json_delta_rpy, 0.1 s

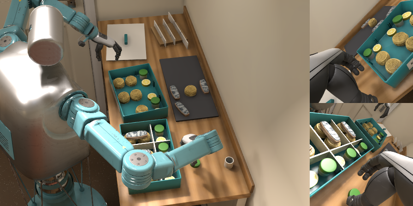R 349 -490 86, 0 0 -100, 33 94 0, 51, tips 15 14 124, 22 79 125, 4 80 125. L 458 140 118, 0 0 -100, -83 56 0, 63, tips 15 -8 125, 21 -86 125, 4 -86 125. Base. Camera -418 -1139 1386, 47 52 -71, 74 -67 0

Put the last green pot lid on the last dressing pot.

{"right": {"position": {"x": 10.5, "y": 0.5, "z": -11.6}, "rotation": {"roll": 0.0, "pitch": 0.0, "yaw": 0.4}}}
